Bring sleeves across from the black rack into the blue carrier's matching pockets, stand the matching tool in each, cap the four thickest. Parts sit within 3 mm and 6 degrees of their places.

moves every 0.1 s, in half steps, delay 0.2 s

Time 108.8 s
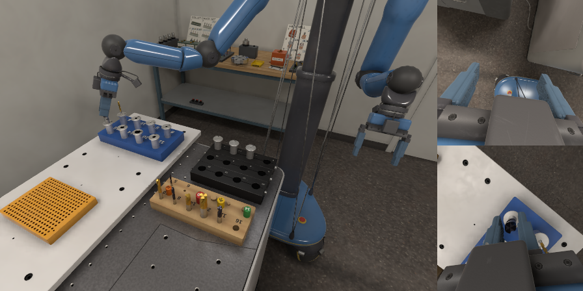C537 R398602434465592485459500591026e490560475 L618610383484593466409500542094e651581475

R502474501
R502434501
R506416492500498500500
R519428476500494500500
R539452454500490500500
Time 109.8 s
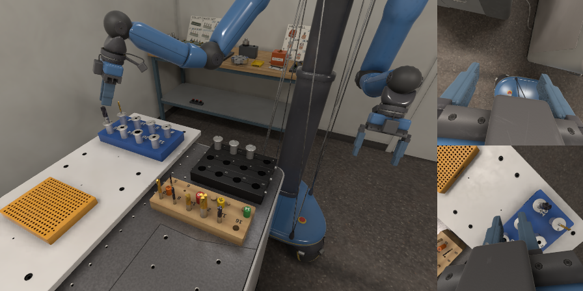C537 R412584417466592481450500586026e493560469 L617610383484593466409500542094e651581475

R570500417501480498500
R570500417498480499500
R571500415498480499500
R572500416500480500500
R571502418500480500500
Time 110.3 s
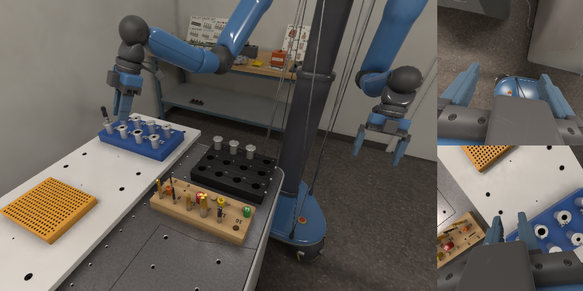C537 R432584394471592475434500575026e502561460 L617610383484593466409500542094e651581475

R571506418500480500500
R567518420498480499500
R563538427498482499500
R552562439500486500500
R538582456500488500500
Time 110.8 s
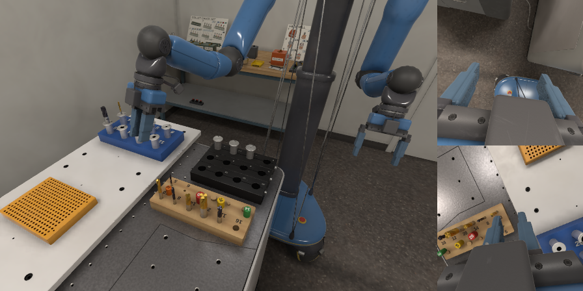C537 R451587372476593470421500562026e509560451 L618610383484593466409500542094e651581475

R524586473498488499500
R511574488
R504550498
R502522501499498502500
hold
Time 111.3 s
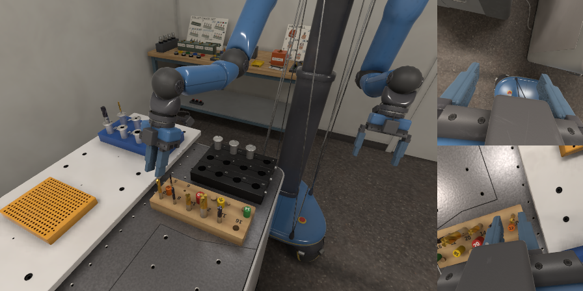C537 R459608363480593468416500554026e513560448 L617610383484593466409500542094e651581475

hold
R499526502
R499552502
R499548502
R500526500
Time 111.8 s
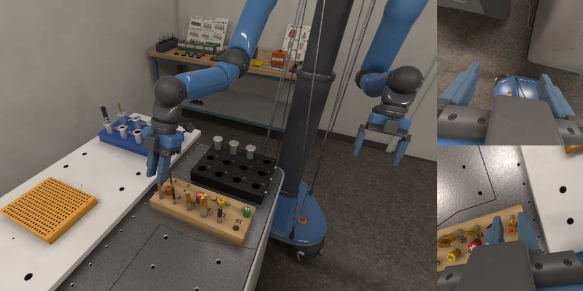C537 R459613363479592468416500554026e514561449 L618610383484593466409500542094e651581475

R500510500
hold
hold
R500500500500500500474
hold
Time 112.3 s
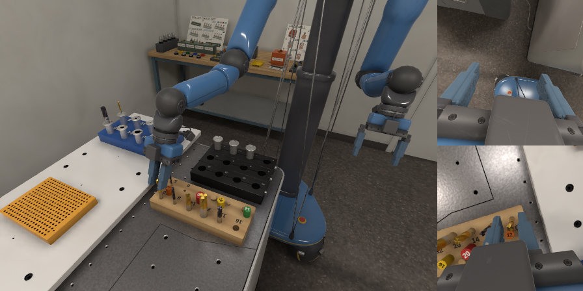C537 R458618363479592468416500554026e514561449 L617610383484593466409500542094e651581475

hold
hold
hold
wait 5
R502470501
R501436503500502500500
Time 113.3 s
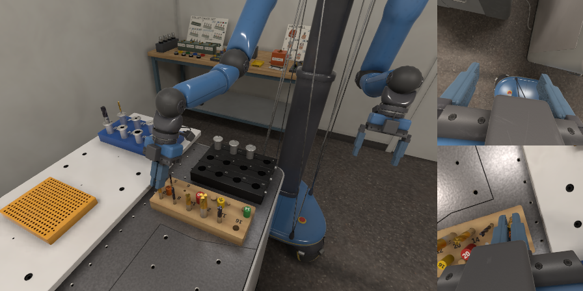C537 R458619363479592468416500554009e514561449 L617610383484593466409500542094e651581475

R495416511500506500500
R488410524500510500500
R478418546500512500500
R469432566500516500500
R460450582501518498500
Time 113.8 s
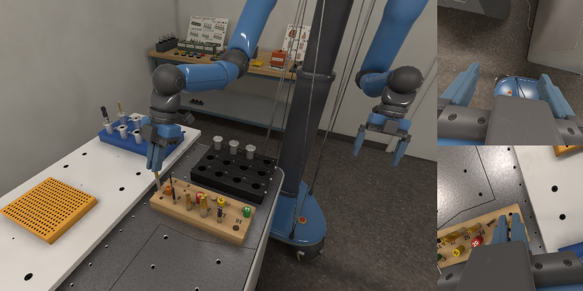C537 R457602365478592468418500557009e514561450 L618610383484593466409500542094e651581475

R455466593501520498500
R453480596500522500500
R453492599502522501500
R453496599502522501500
R454498597500524500500
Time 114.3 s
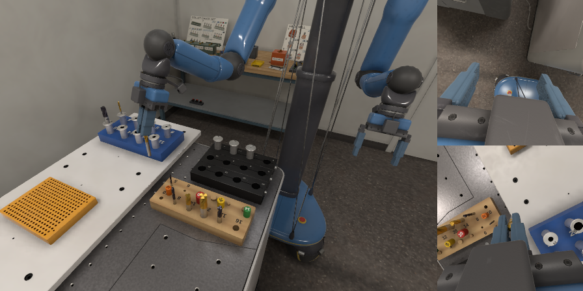C537 R447589387473592472429501570009e511566459 L617610383484593466409500542094e651581475

R454500597501524498500
R454500597503522499500
R456502599502520501500
R456502596500518500500
R456502596500516500500
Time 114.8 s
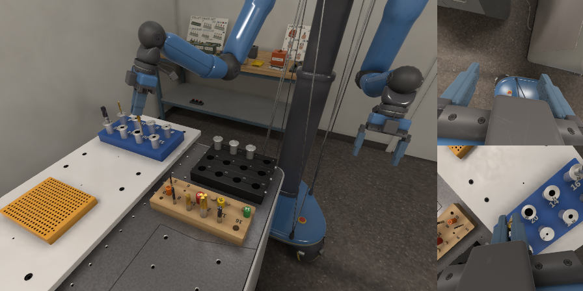C537 R434589414468593479445500584009e509571471 L618610383484593466409500542094e651581475

R457502594500514500500
R465504578500510500500
R475506558502506501500
R487504530
hold
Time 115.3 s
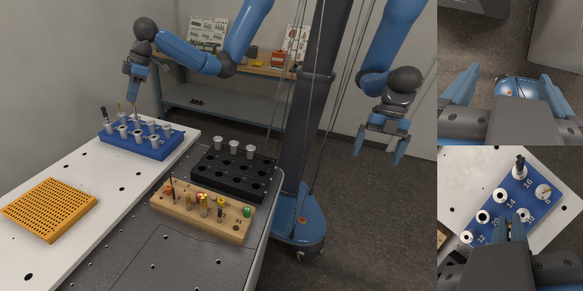C537 R423590439466592483457501591009e507573480 L617610383484593466409500542094e651581475

hold
hold
hold
hold
R500506500
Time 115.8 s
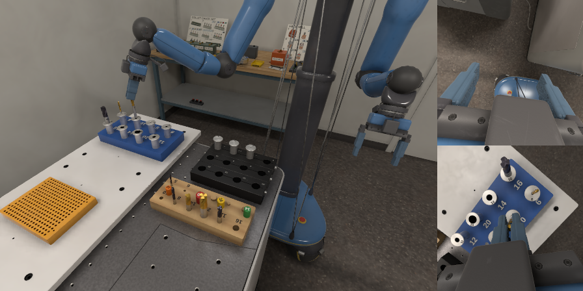C537 R421591443465592484459500591009e506573482 L618610383484593466409500542094e651581475

R500510500
hold
hold
hold
R500518500
R500534500
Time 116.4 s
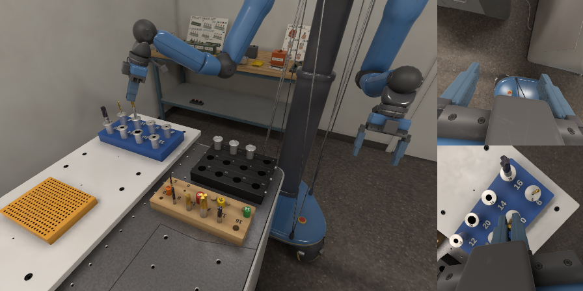C537 R421592443465592484459500591009e507573482 L617610383484593466409500542094e651581475

R500530500
R500518500
R500510500
hold
hold
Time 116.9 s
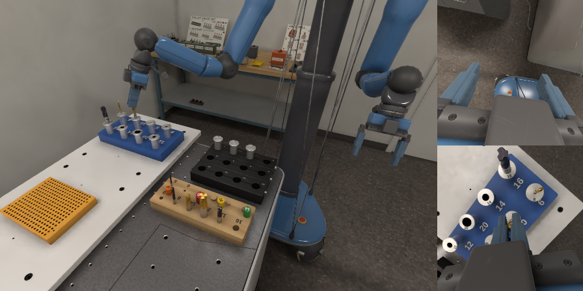C537 R421598443465592484459500591009e509574483 L617610383484593466409500542094e651581475

hold
R500502500500500500517
hold
hold
hold
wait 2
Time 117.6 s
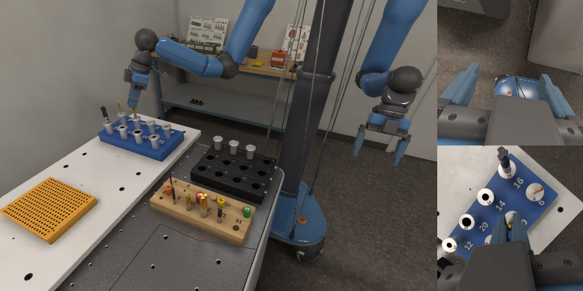C537 R421599443465592484459500591018e509574483 L618610383484593466409500542094e651581475

R500482500
R500454500
R502442497
R506448492500498500500
R518462474500494500500
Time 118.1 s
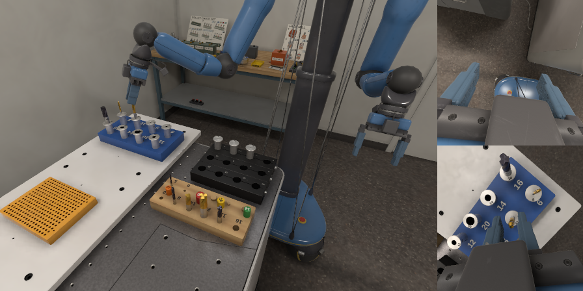C537 R421592443465592484459500591026e508573482 L617610383484593466409500542094e651581475

R536478445501492498500
R550490425501490498500
R555496414500486500500
R557498411498482499500
R559498412498482499500
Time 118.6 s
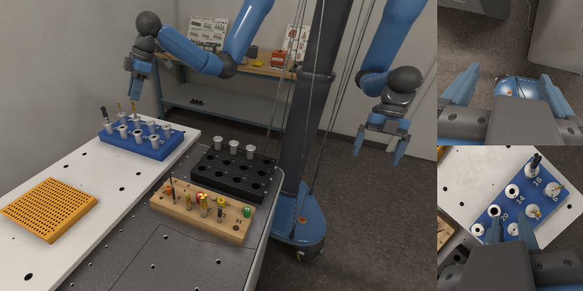C537 R430585430466592482452499588026e507572477 L617610383484593466409500542094e651581475

R558498413500482500500
R559500412500480500500
R557500411498478499500
R557500411498478499500
R559498412500478500500
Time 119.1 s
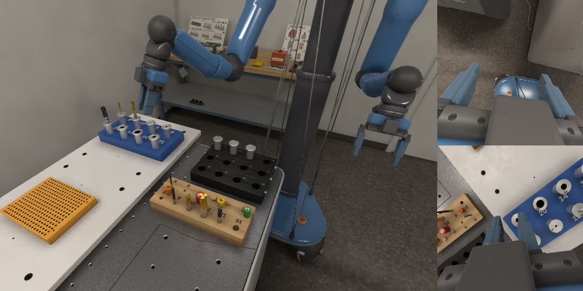C537 R446585405470592476437500578026e512571468 L617610383484593466409500542094e651581475

R559500412500478500500
R559502412498478499500
R558506413498478499500
R556514415500478500500
R556524415499480502500
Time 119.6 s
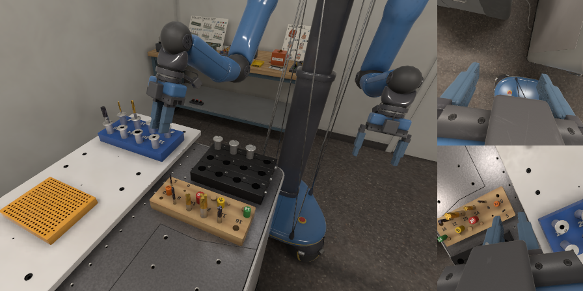C537 R462586380476593471422500563026e516567457 L618610383484593466409500542094e651581475

R553538420497482501500
R547554428498482499500
R538568441500484500500
R529582454500486500500
R518582474498490499500
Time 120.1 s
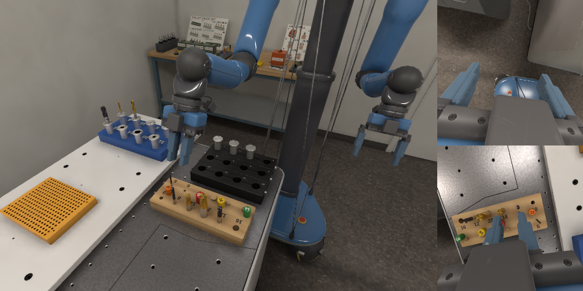C537 R476596358482593467412500548026e520563448 L618610383484593466409500542094e651581475

R508570488498494499500
R502548497497496501500
hold
R499504502500500500500
hold
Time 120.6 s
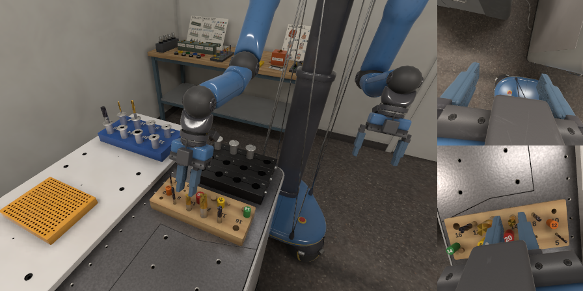C537 R480614353484592465409500541026e522562446 L617610383484593466409500542094e651581475

hold
R499526502
R501552503
R501546503
R500526500
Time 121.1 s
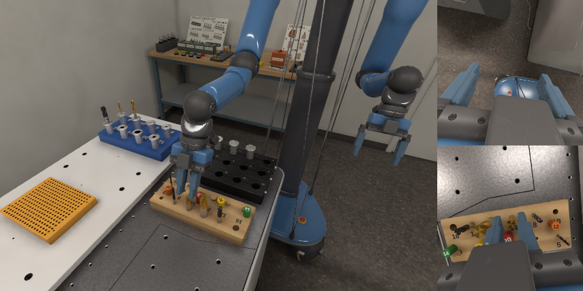C537 R480618353484593465409500541026e522562446 L618610383484593466409500542094e651581475

R500510500
R502502501
hold
hold
R500500500500500500474
hold
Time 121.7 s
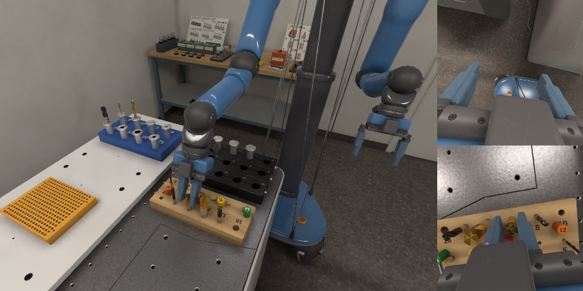C537 R480623353484592465409500541026e522562446 L618610383484593466409500542094e651581475

hold
hold
hold
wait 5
R500470500
R499438502
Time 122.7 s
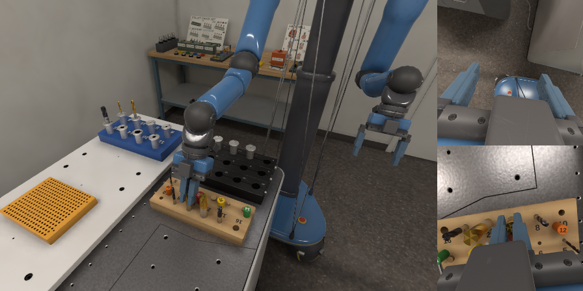C537 R480624353484592465409500541013e522562446 L617610383484593466409500542094e651581475

R492416509500504500500
R484410520500510500500
R467418538500514500500
R452432555500516500500
R442452567500516500500
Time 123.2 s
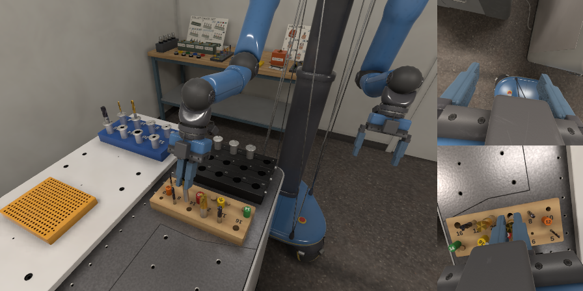C537 R478607355483592465410500544013e522563447 L618610383484593466409500542094e651581475

R433466573500518500500
R429480578503520499500
R428488579503522499500
R428496579500524500500
R431500579500524500500
